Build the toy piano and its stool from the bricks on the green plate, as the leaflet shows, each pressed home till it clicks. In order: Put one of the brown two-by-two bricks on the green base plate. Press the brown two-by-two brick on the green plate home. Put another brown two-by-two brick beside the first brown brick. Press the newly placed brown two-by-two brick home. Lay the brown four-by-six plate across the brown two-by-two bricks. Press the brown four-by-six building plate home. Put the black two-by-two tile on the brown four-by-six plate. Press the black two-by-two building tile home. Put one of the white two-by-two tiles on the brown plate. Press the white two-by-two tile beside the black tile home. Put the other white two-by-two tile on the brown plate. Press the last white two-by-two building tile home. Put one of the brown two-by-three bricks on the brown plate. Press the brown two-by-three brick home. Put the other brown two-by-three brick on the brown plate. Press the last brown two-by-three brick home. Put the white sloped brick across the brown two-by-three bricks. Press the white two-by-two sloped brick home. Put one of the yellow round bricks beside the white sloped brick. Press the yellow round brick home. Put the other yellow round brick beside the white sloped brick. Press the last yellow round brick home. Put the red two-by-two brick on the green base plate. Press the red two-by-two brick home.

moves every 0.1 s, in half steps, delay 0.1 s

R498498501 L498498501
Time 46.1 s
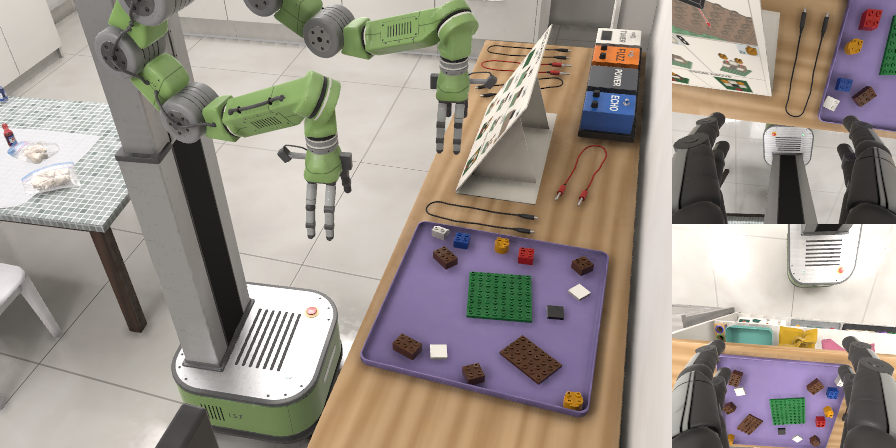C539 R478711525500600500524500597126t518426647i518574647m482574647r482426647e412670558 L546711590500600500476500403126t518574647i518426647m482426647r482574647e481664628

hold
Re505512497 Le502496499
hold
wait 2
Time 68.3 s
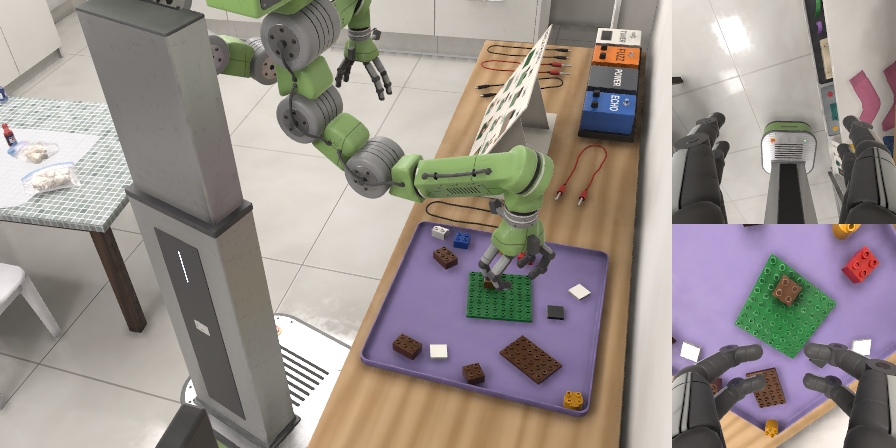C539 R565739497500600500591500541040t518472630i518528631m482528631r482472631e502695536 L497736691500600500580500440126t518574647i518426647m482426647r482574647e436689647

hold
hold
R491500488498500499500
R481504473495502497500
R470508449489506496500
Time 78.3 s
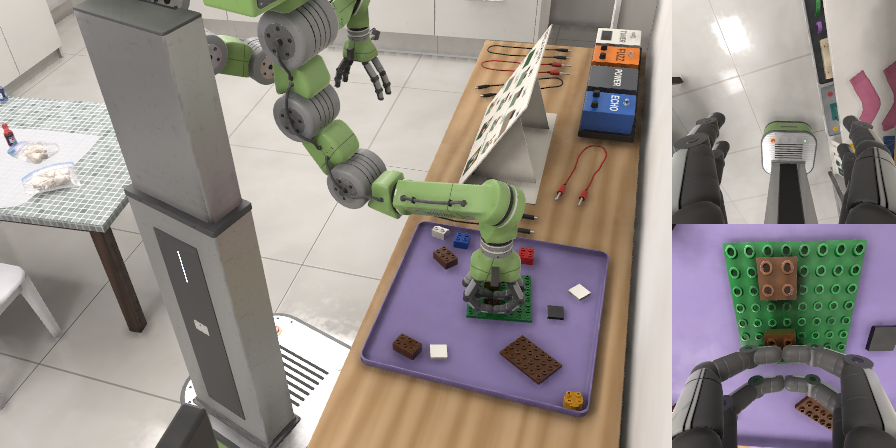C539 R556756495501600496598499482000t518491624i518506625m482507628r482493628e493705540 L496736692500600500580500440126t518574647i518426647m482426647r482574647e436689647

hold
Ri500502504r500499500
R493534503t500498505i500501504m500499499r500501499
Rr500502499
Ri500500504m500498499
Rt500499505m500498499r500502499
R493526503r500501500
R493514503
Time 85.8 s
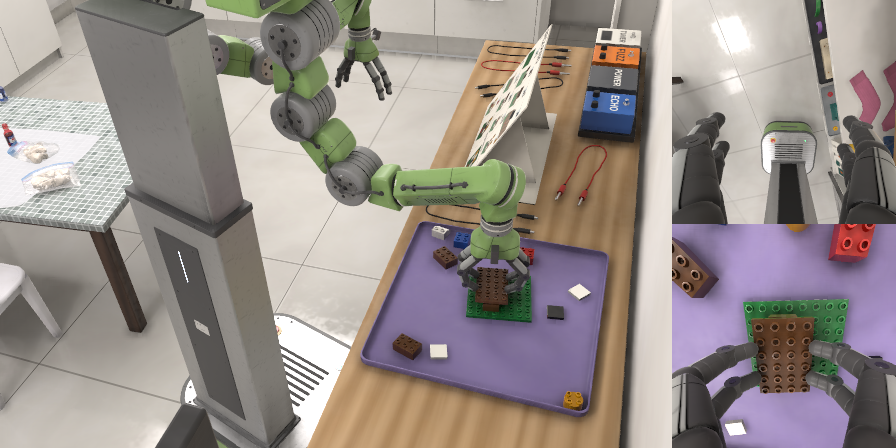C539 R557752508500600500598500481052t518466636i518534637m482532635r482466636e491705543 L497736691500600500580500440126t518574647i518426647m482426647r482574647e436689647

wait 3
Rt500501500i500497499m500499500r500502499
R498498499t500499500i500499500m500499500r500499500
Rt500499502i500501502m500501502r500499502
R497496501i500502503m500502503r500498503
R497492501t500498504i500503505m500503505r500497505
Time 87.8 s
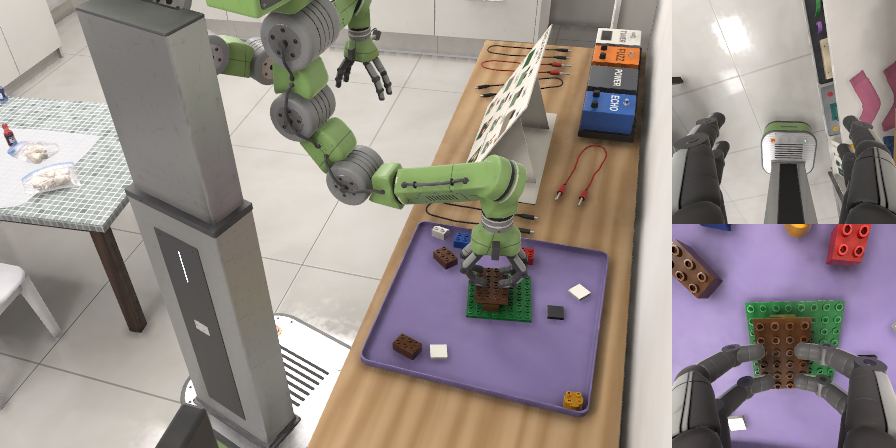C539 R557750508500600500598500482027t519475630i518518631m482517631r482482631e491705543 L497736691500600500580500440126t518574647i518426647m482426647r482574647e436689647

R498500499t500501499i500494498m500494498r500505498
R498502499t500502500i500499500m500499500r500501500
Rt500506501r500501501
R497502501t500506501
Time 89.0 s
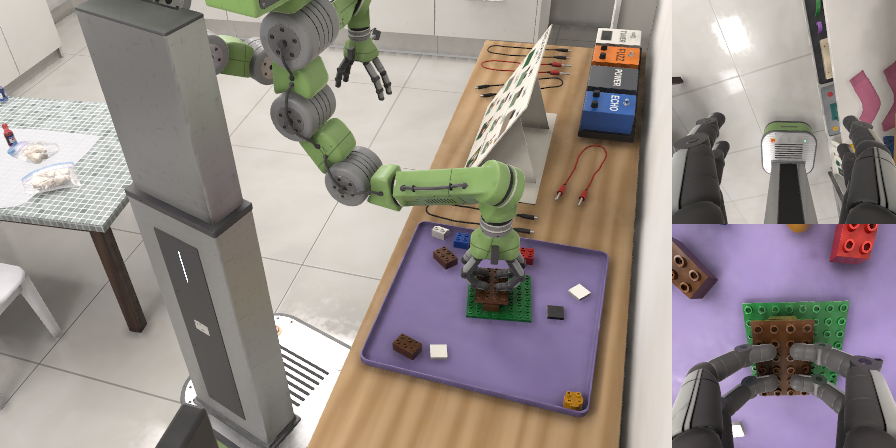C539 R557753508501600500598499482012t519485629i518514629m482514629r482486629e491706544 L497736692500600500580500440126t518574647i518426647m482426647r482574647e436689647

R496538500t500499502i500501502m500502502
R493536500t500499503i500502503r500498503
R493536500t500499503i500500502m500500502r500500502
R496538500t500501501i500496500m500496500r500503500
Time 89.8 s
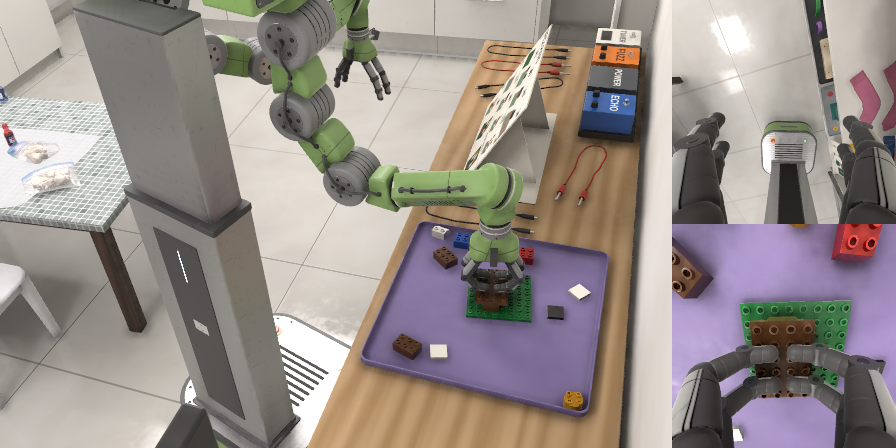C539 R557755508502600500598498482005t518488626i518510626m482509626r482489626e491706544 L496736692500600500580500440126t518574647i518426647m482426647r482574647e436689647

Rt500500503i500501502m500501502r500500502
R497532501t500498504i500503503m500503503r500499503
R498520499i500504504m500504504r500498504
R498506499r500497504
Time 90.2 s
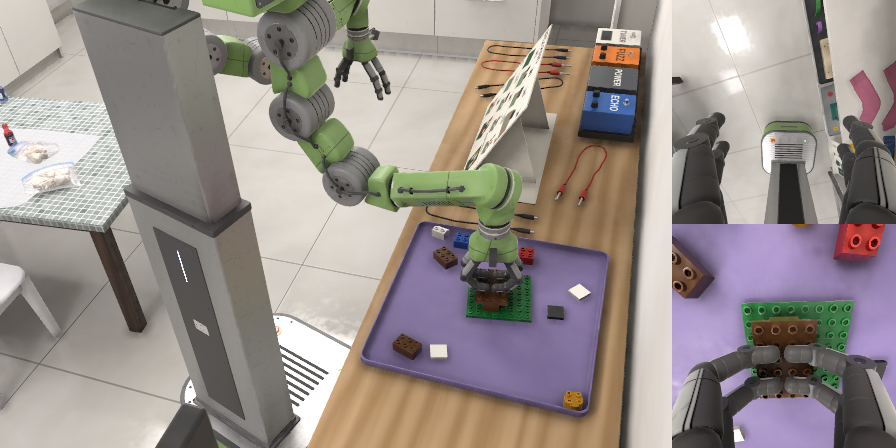C539 R557755508502600500598498482003t518489626i518508626m482508626r482490626e490706544 L496736692500600500580500440126t518574647i518426647m482426647r482574647e436689647

R505482496501492503500t500494504i500507504m500507504r500494504
R514460492499480502500t500489505i500512504m500512504r500489504
R530462485500458500500t500488502i500514502m500514502r500487502
R542482481500436500500t500491501
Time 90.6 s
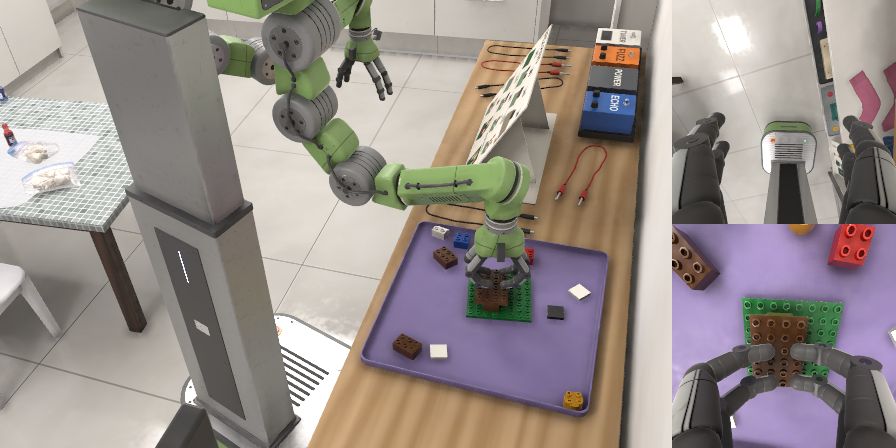C539 R560750507500600500600500493019t519482631i518516630m482516630r482483630e493705543 L498736691500600500580500440126t518574647i518426647m482426647r482574647e436689647

R549496476500428500500m500507500
R552502475500426500500t500498500i500503500r500497500
R553502474500426500500
R552500475499426497500
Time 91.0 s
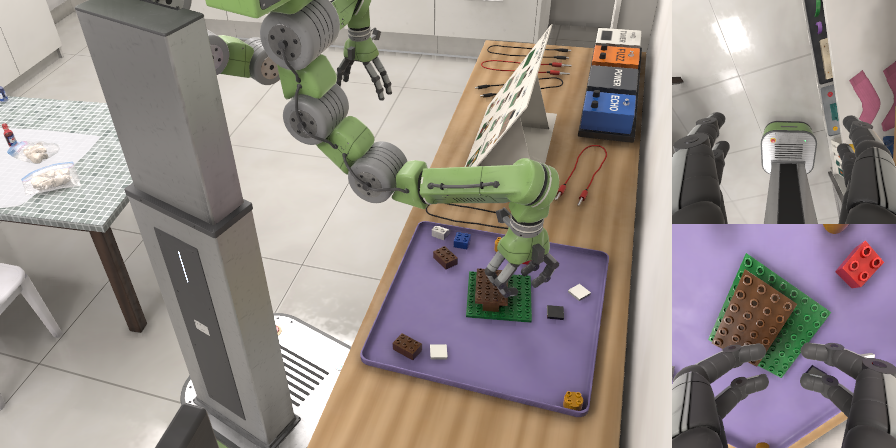C539 R571749502499600500589501546034t519475631i518525631m482525631r482475631e503700538 L497736691500600500580500440126t518574647i518426647m482426647r482574647e436689647

R551500477499426497500
R551502477498426499500
R550504474500428500500e549458476 Le502502501
R548506475501432498500
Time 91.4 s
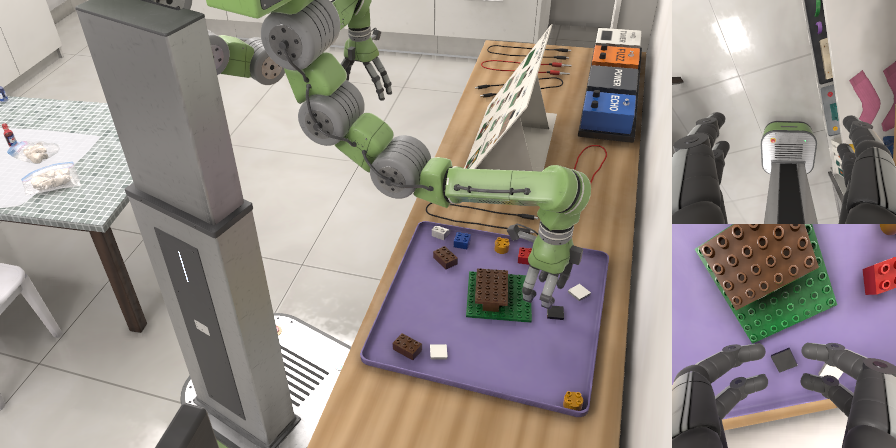C539 R583750496499600500551501586035t519474631i518525631m482525631r482474631e514694532 L497736691500600500580500440126t518574647i518426647m482426647r482574647e436689647

R534512483499450497500
R518516490499470497500
R506510494499486497500
hold
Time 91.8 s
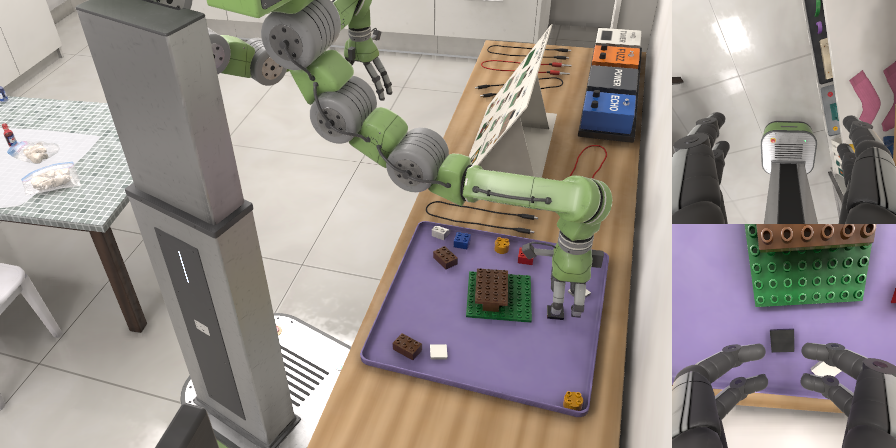C539 R590753493499600501520500598035t519474631i518525631m482525631r482474631e521687528 L497736691500600500580500440126t518574647i518426647m482426647r482574647e436689647

hold
hold
hold
R500508500
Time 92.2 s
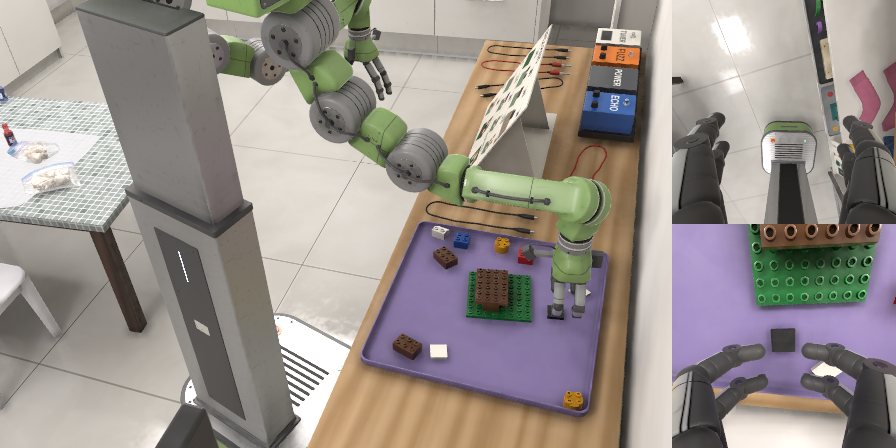C539 R590753493500600500520500598035t519474631i518525631m482525631r482474631e521687528 L497736691500600500580500440126t518574647i518426647m482426647r482574647e436689647

R501518498
R501526498
R500530500
R498528499
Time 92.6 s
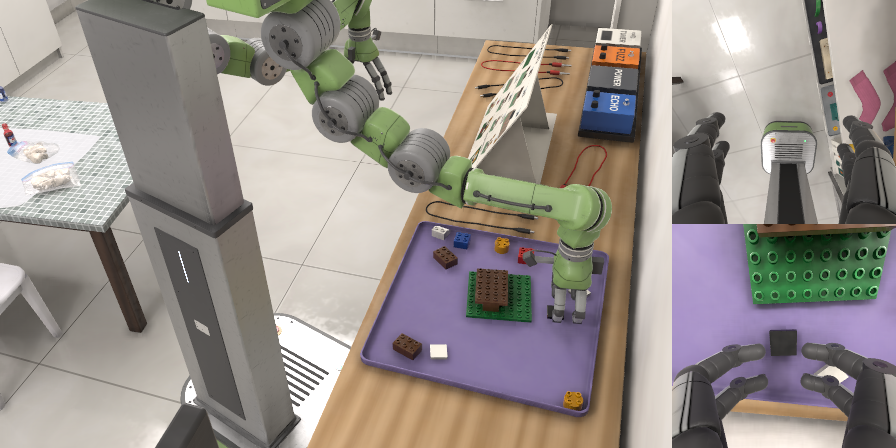C539 R591758493500600500520500598035t519474631i518525631m482525631r482474631e522687528 L497736691500600500580500440126t518574647i518426647m482426647r482574647e436689647

R497522501
hold
R497500501
hold
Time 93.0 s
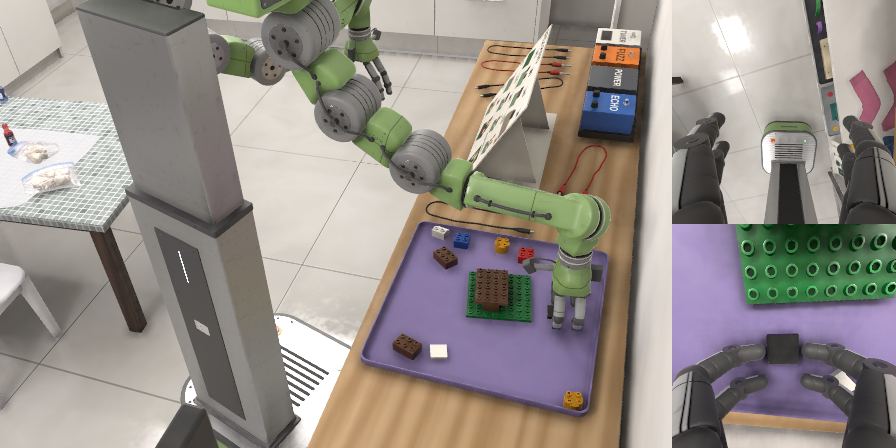C539 R591762493500600500520500598035t519474631i518525631m482525631r482474631e523688528 L497736691500600500580500440126t518574647i518426647m482426647r482574647e436689647

Rt500505500i500497500m500497500r500503500
Rt500507500i500495500m500495500r500505500
Rr500505500
Ri500495500m500495500r500505500
Rt500497499i500500499m500495500r500505500
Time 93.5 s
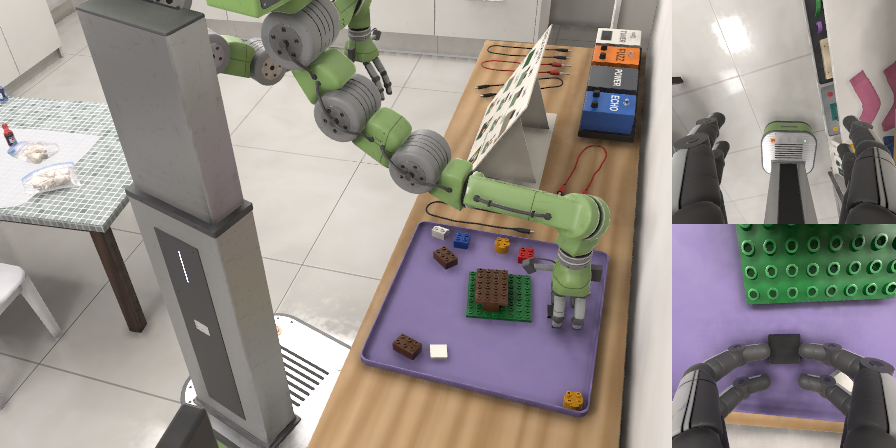C539 R591762493500600500520500598027t519479631i518523631m482522631r482478631e523688528 L497736691500600500580500440126t518574647i518426647m482426647r482574647e436689647

Rt500498499i500498499m500499500r500501500
Rt500501498i500495498m500497498r500503498
Ri500494498m500497498r500503498
Rt500504499i500493498m500496498r500505498
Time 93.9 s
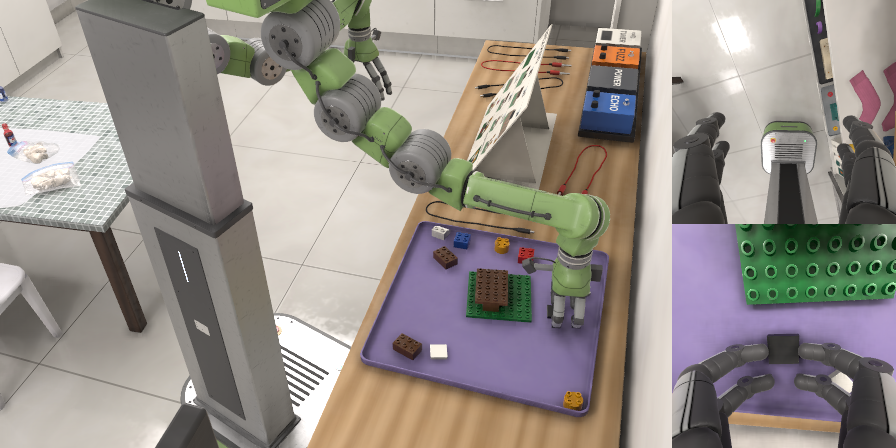C539 R591762493500600500520500598028t519478630i518522630m482518630r482482630e523688528 L497736691500600500580500440126t518574647i518426647m482426647r482574647e436689647

Rt500504499
Rm500497499
Rm500498500
hold
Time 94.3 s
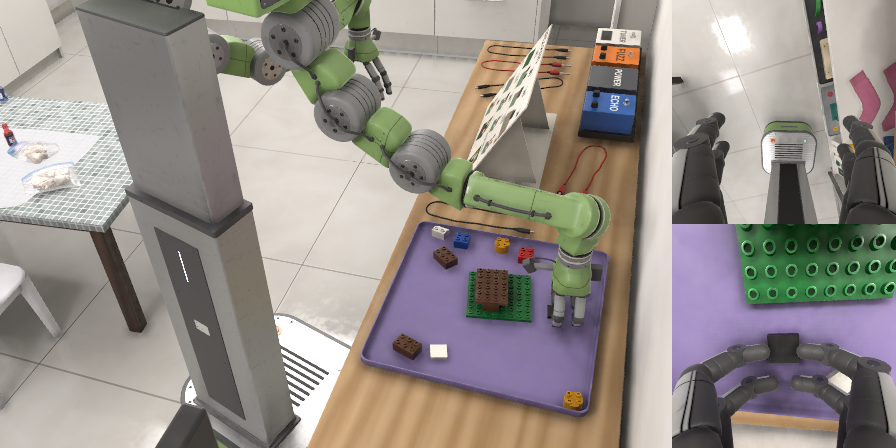C539 R591762493500600500520500598025t519479630i518521630m482514628r482486629e523688528 L497736691500600500580500440126t518574647i518426647m482426647r482574647e436689647

Ri500493498
R496496500
R496490500
R488478504
R475466511t500504498i500493497m500499499r500501499
R450460526
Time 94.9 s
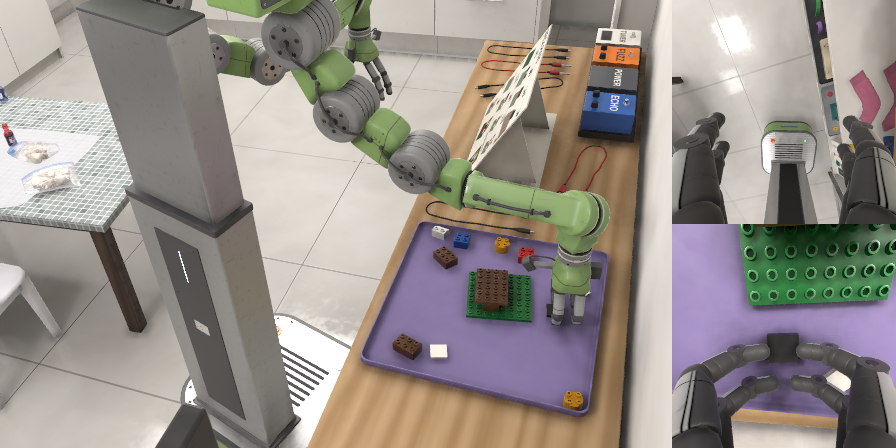C539 R590760493500600500520500598025t519479631i518520631m482513628r482486629e521688528 L497736691500600500580500440126t518574647i518426647m482426647r482574647e436689647

R428456538
R418456544499498502500
R419460542
R430478535
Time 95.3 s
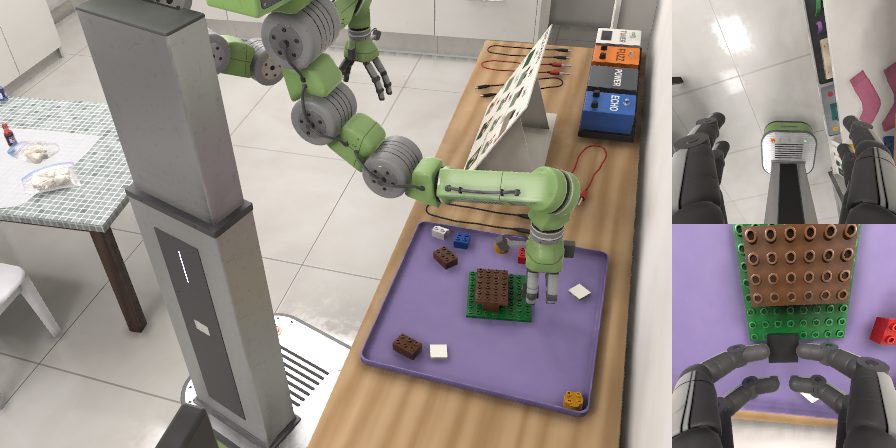C539 R577751500501600499520501598025t519479631i518520631m482512628r482487628e508695536 L497736691500600500580500440126t518574647i518426647m482426647r482574647e436689647

R447498526
R470514515
R487522506502498501500
R495514501502498501500
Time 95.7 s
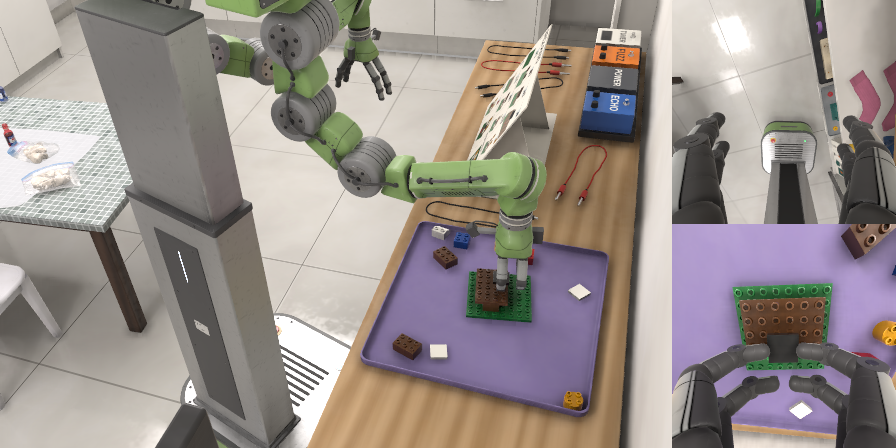C539 R566749506500600499519501598025t519479631i518520631m482512628r482487628e498699541 L497736691500600500580500440126t518574647i518426647m482426647r482574647e436689647

R497504501
R498498499
hold
hold
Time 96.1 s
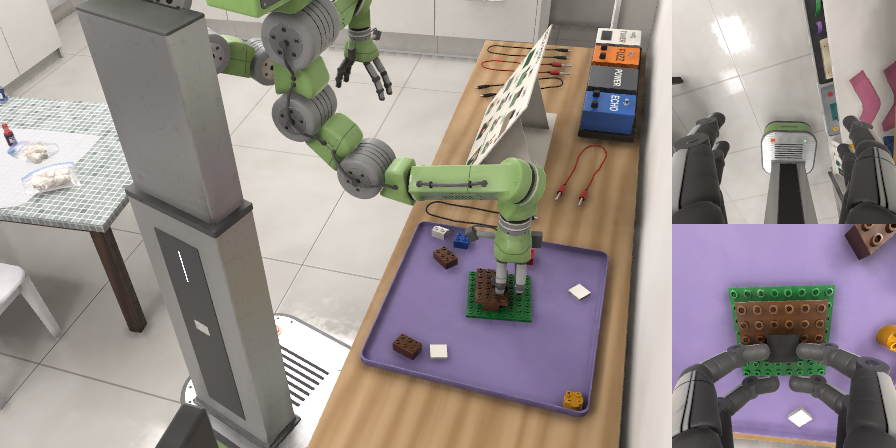C539 R565751507500600500518500598025t519479631i518520631m482512628r482487628e497699541 L497736691500600500580500440126t518574647i518426647m482426647r482574647e436689647

hold
R498502499
R499504497
R498504499
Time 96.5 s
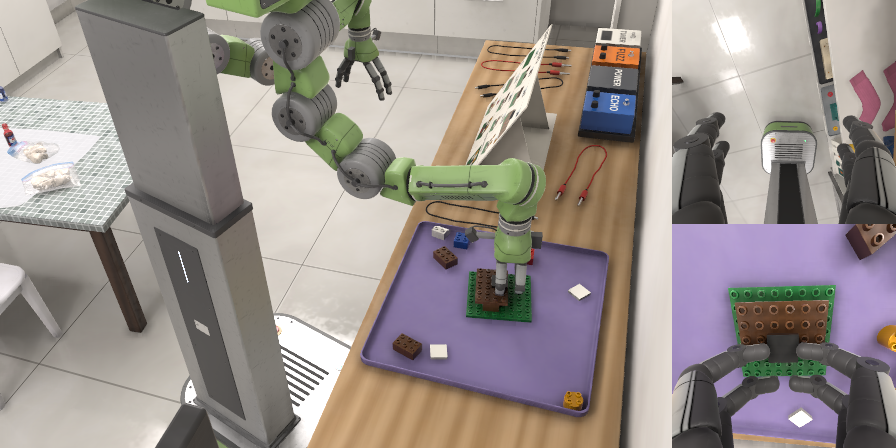C539 R565752506500600500518500598025t519479631i518520631m482512628r482487628e497699541 L497736691500600500580500440126t518574647i518426647m482426647r482574647e436689647

hold
R497502501
hold
hold
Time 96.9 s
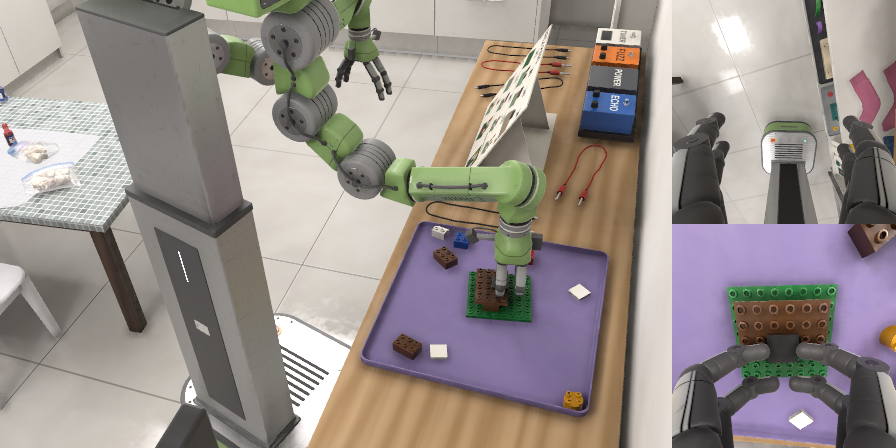C539 R566753506500600500518500598025t519479631i518520631m482512628r482487628e497700541 L497736691500600500580500440126t518574647i518426647m482426647r482574647e436689647

R497500498
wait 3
Rt500502499i500496498
R497498501t500499500i500499500
R497496501i500501500m500501500r500499500
Rt500498500i500502500m500502500r500498500
R496490500499500495500t500497500i500503500m500503500r500497500
R493484500497500489500t500506500i500497500m500500503r500500503
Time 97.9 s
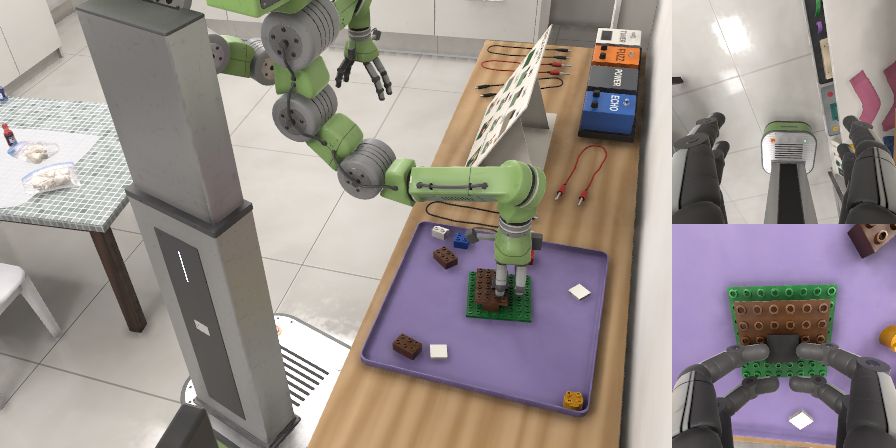C539 R565752506500600500518500598027t519478631i518521631m482513628r482487628e497700541 L497736691500600500580500440126t518574647i518426647m482426647r482574647e436689647

Rt500509500i500495500m500498503r500502503
hold
R498500499501500498500t500505500i500495500
R498502499t500503500i500495500
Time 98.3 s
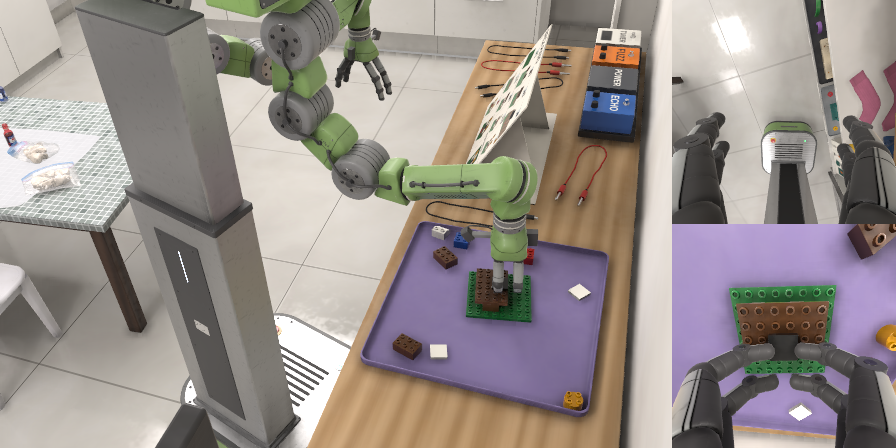C539 R565751506505600499518501598017t519485631i518518631m482513630r482487631e495701542 L497736691500600500580500440126t518574647i518426647m482426647r482574647e436689647

Rt500499500i500499500m500499500r500501500
R497500501t500501499i500496498m500496498r500505498
R496506500t500501500i500498500m500501500r500501500
R496512500t500502499i500497499m500498499r500502499
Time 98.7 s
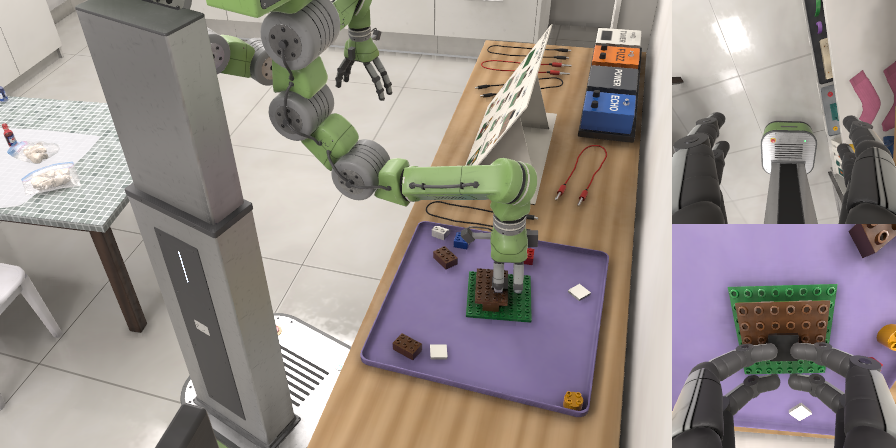C539 R565751506505600499518500598012t519486630i518514630m482511630r482488630e494701542 L497736691500600500580500440126t518574647i518426647m482426647r482574647e436689647

R497514501t500504498i500495498m500496498r500504498
R497518501t500500501i500499501m500501501r500498501
R496522500
R496526500t500498504i500503504
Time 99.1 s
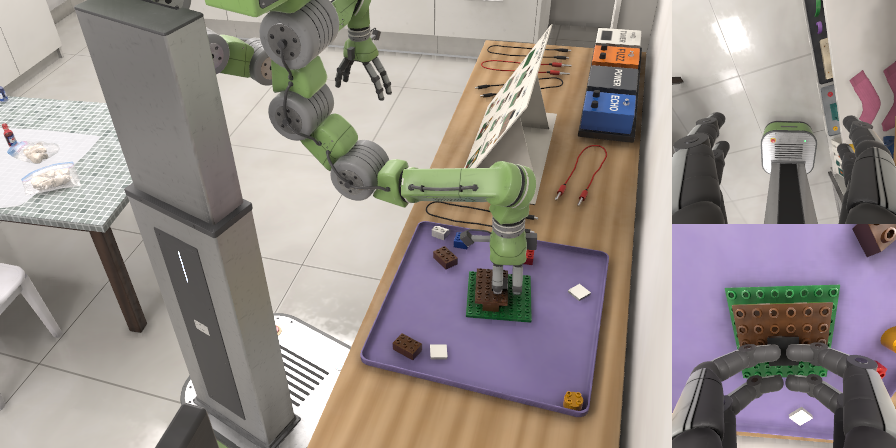C539 R565753506505600499519500598004t519490628i518510628m482509629r482492629e494701542 L497736691500600500580500440126t518574647i518426647m482426647r482574647e436689647

R495530501t500497504
R495534501t500497505i500503505
R495536501t500496506i500504506
R495538501
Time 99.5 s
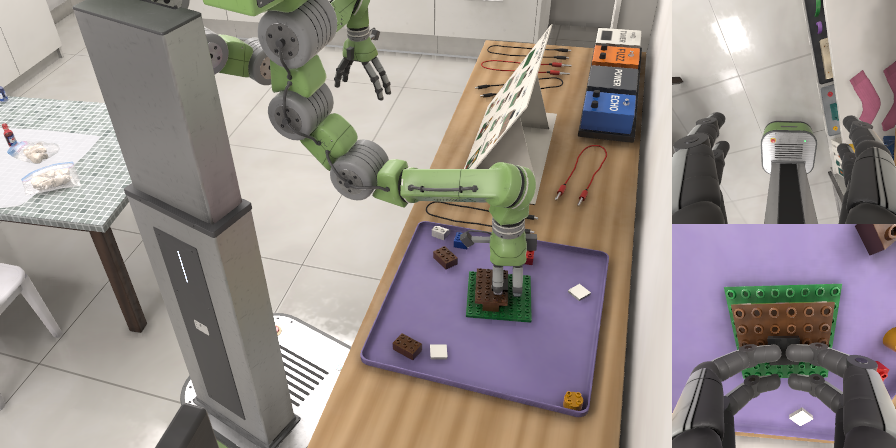C539 R565753506506600498519500598004t519490627i518510627m482512631r482488631e495701542 L496736692500600500580500440126t518574647i518426647m482426647r482574647e436689647

Rt500495507i500504507
R495540501i500505508
Rt500494508
Ri500506509
R493540500t499493509i500507509
Ri500508510
R493538500t499492510
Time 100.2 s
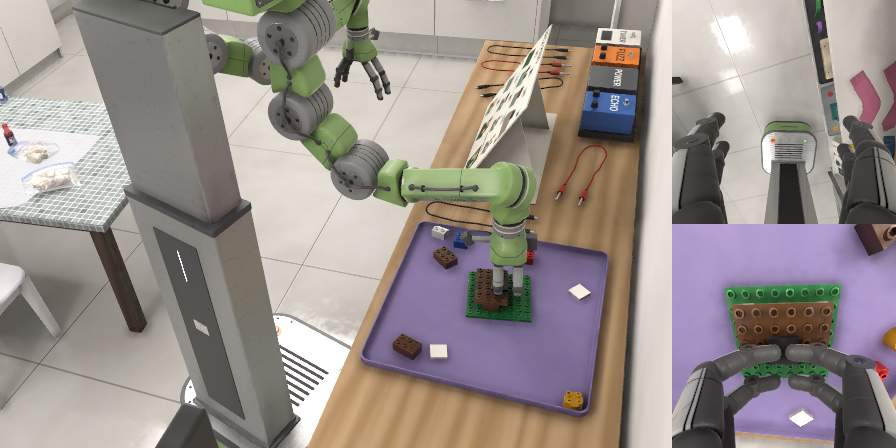C539 R565753506505600498519501598003t518490628i518510628m482512631r482488631e495701542 L496736692500600500580500440126t518574647i518426647m482426647r482574647e436689647

R495526501i500509510
R495510501t500487509i500513510m500504500r500497500
R502488501501488498500t500480508i500522508m500509500r500491500
R512468500501474498500t500473505i500529505m500513500r500487500
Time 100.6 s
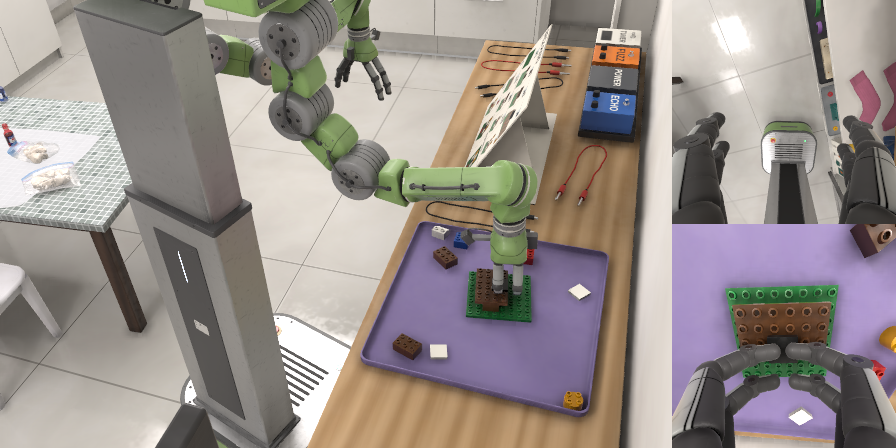C539 R565752507504600499518500598008t518487633i518512633m482513631r482487631e495701542 L497736692500600500580500440126t518574647i518426647m482426647r482574647e436689647

R522470502500450500500t500477501i500526501
R533482503500430500500t500497496i500505496m500507500
R536496506500422500500t500508495i500493495
R539500505500422500500t500511495i500489495
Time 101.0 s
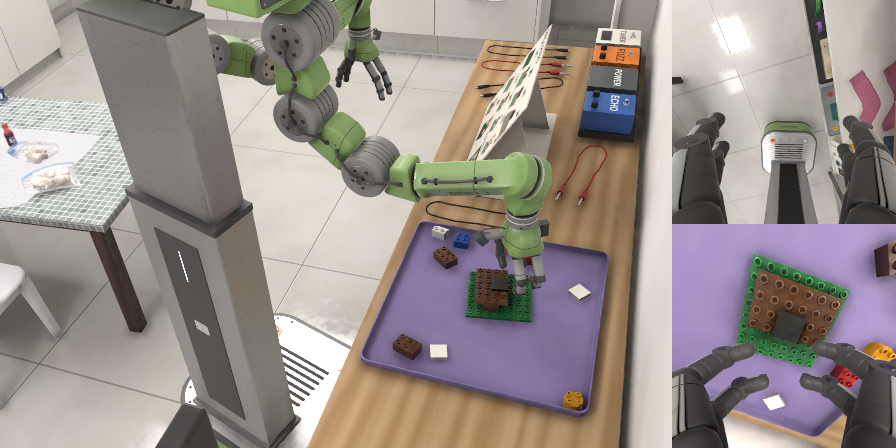C539 R571748507503600501477500597054t518465635i518536635m482525631r482475631e499698540 L497736691500600500580500440126t518574647i518426647m482426647r482574647e436689647

R539502505500422500500i500492497
R540502503498420499500i500496498
R539500505497420501500
R537500504497422501500t500501500
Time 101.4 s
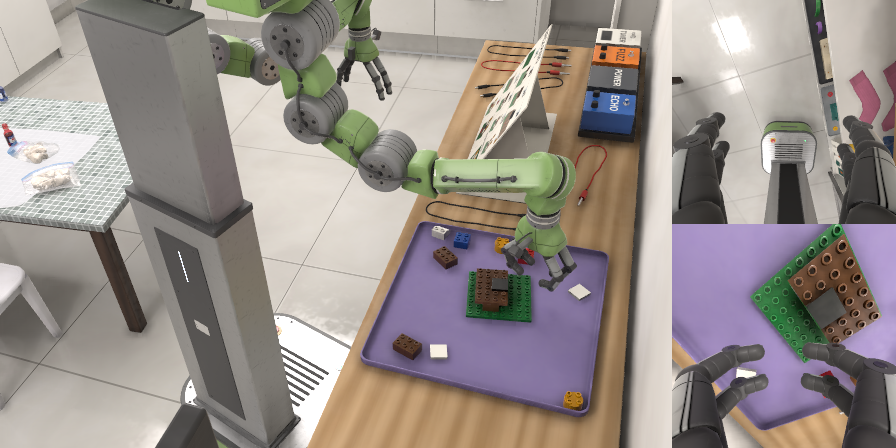C539 R580749508501600502426500567036t518474631i518526631m482526631r482475631e508693538 L497736691500600500580500440126t518574647i518426647m482426647r482574647e436689647

R537500504498422499500
R537502504498420499500
R537500504498420499500
R539502505498422499500e538468495 Le502502501
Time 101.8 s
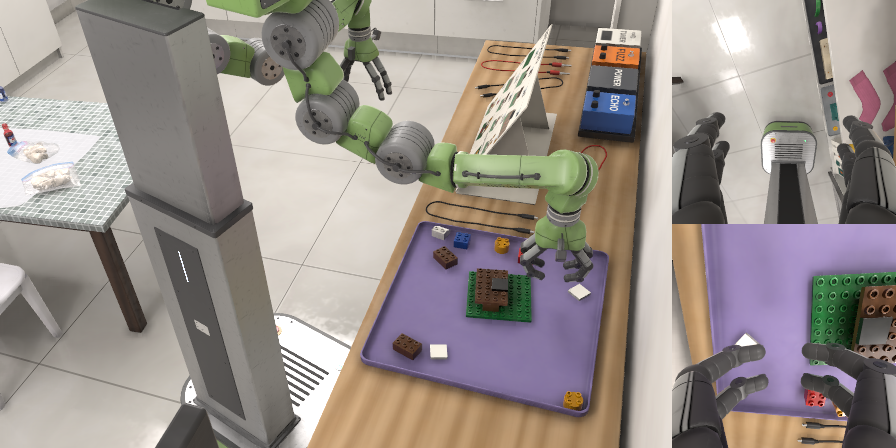C539 R589749509500600501401499513035t518474631i518526631m482526631r482475631e516688536 L497736691500600500580500440126t518574647i518426647m482426647r482574647e436689647

R539504505498422499500
R535506504498426499500
R524512503499444497500
R515516502499466497500
